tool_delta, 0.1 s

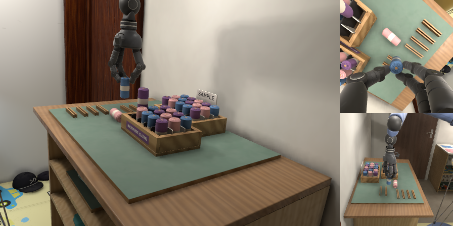R -152 187 1088, -1 100 -1, -92 0 40, 20, tips 0 -26 176, 15 24 178, -15 9 177. Base. Camera 339, 2 28 96, 100 -8 0

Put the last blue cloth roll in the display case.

R520453485500501502485t500506498i500494498m500497499 B500500500
